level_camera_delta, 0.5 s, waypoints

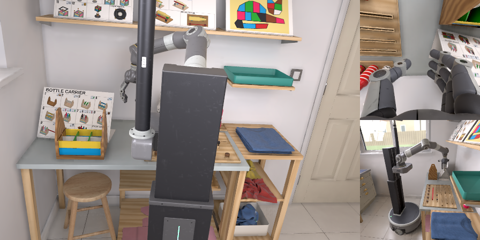R -239 553 1616, -12 99 3, -98 -11 -13, 44, tips 0 -35 176, 30 32 178, 0 33 178, -30 32 178. Base. Camera 814, 3 38 92, 100 -9 0

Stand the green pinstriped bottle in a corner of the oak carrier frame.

R665475595513561496501t500500500i500500500m500500500r500500500
